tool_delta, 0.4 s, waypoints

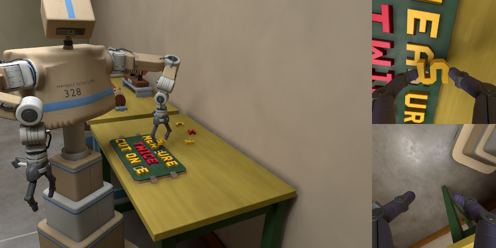R -433 600 815, 0 100 0, 21 0 98, 59, tips 0 -38 146, 0 37 146. L -100 656 1461, 0 100 1, 78 -1 62, 44, tips 0 30 146, 0 -31 146. Base. Camera 701, 2 36 93, 100 -5 0

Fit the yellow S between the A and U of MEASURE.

R501500500500500500501t500500500i500501500 L468466516500499521485t500486496i500521495 B500500500
